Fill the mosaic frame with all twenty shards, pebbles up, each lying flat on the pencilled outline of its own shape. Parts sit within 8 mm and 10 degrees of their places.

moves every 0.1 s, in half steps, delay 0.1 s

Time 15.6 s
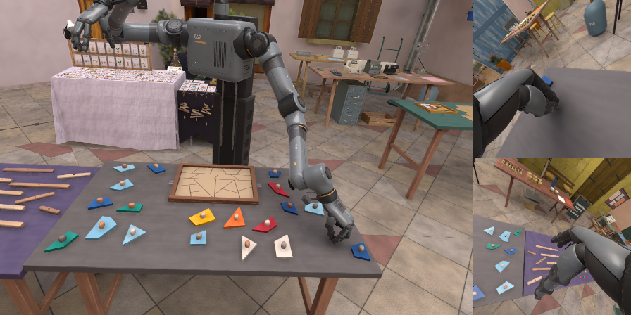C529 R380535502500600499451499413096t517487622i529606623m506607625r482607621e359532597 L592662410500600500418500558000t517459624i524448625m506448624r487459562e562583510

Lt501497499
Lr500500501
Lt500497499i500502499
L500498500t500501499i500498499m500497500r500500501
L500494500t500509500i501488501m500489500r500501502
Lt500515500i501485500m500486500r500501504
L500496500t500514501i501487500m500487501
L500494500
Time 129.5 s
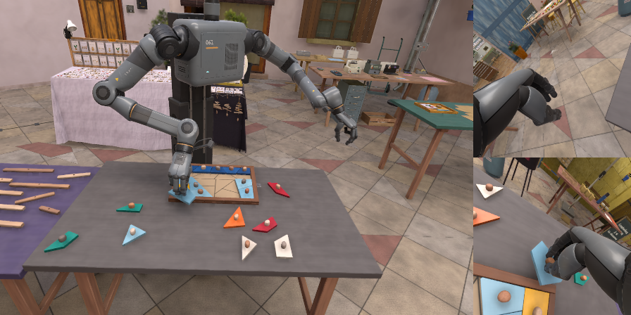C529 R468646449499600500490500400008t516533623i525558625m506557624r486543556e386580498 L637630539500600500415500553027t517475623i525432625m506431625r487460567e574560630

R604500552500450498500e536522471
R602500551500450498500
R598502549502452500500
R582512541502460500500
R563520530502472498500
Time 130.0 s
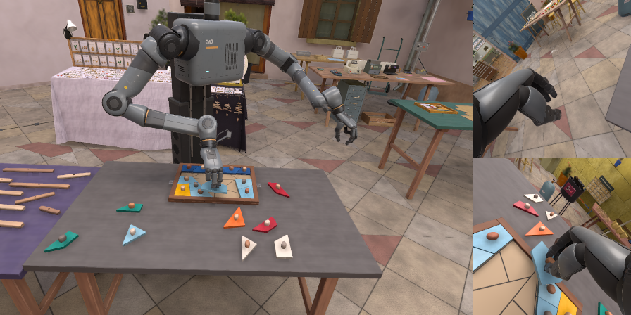C529 R495647462499600500535500406008t516533623i525558625m506557624r486543556e397587492 L637631539500600500415500553027t517475623i525432625m506431625r487460567e574560630

R534526515502484498500
R511526507
R500518502
hold
hold
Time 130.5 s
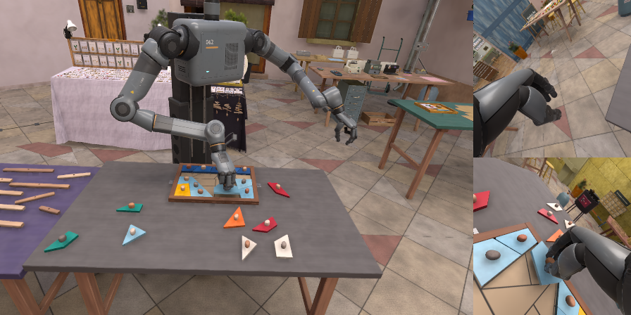C529 R501653466500600500545500411008t516533623i525558625m506557624r486543556e400589492 L637631539500600500415500553027t517475623i525432625m506431625r487460567e574560630

hold
R502506502500506498500e508504499
R506514503498512498500
R506520503
R502520502
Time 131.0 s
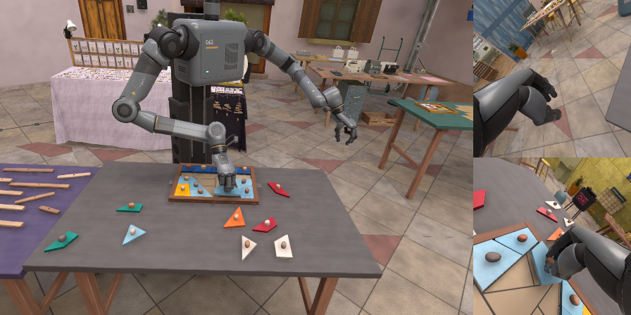C529 R502655466501600499540499408008t516533623i525558625m506557624r486543556e402591493 L637631539500600500415500553027t517475623i525432625m506431625r487460567e574560630

R500518498
R502514498
R502510498
R502506498
hold
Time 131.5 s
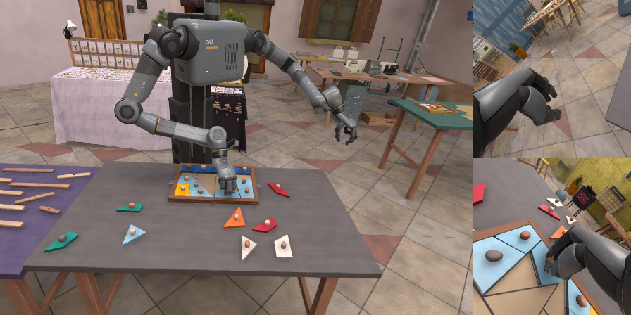C529 R503659466501600499540499408008t516533623i524558625m506556624r486543556e403591493 L637631539500600500415500553027t517475623i525432625m506431625r487460567e574560630

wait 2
R500502498t502512497i499493498m500496498
R500500498t501504499i500498499m500499499
Rt500499500i500501500m500501500
Rt500499500i500501500m500501500 L500500500
Rt500499500i500502500m500502500
R498494498t500498500i500503500m500503500
R496468499t500495500i501507500m500507500r500499502
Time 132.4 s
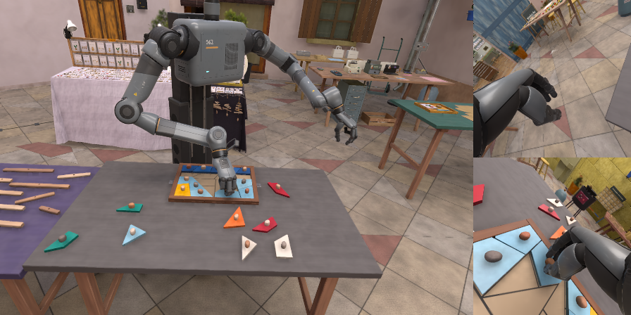C529 R502658465501600499540499408014t516529624i525560625m506559624r486543556e403591493 L637631539500600500415500553027t517475623i525432625m506431625r487460567e574560630

R487444494502500502500t500492500i501508500m500509501r500499505
R454444476502498502500t500496500r500498506e451460482
R420456459500494502500t500499500m500504500r500498506e422432476
R400476447500490500500r500499505e412412480
R393494442500490500500r500500504e417404485
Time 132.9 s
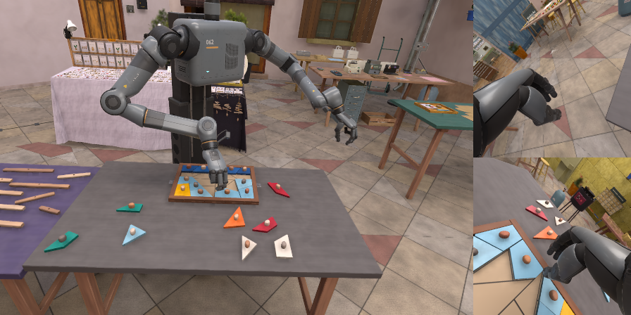C529 R488647457500600500544500410027t516524624i525568625m506568625r487540564e388578489 L637631539500600500415500553027t517475623i525432625m506431625r487460567e574560630

R393502442500490500500t500501500e428398490
R393502442500490500500e440396492
R393502442500490500500e451398495
R393502442500490500500e464410499
R391502440498490500500e472416502
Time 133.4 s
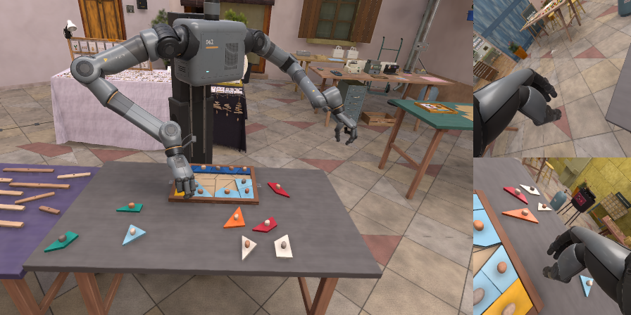C529 R459647441500600500552500414027t516525624i525568625m506568624r487540567e373551487 L637631539500600500415500553027t517475623i525432625m506431625r487460567e574560630

R393502442498490500500e479434509
R391502442500490500500e482454519
R393502442500490500500
R391502440500490500500
R391502442500492500500
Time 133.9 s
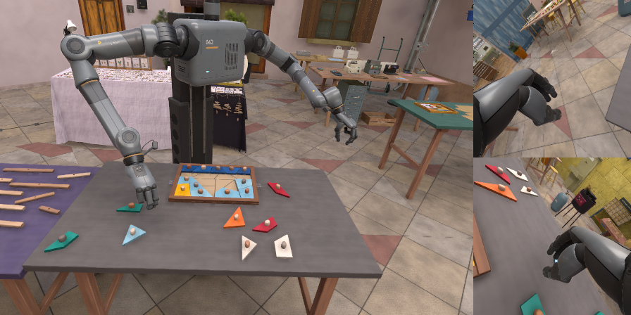C529 R430647426500600500560500420027t516525624i525568625m506568624r487540567e369539491 L637631539500600500415500553027t517475623i525432625m506431625r487460567e574560630

R391502440500490502500
R393502442500490502500
R393502440500490500500
R393502442500490500500
R393502442500492500500
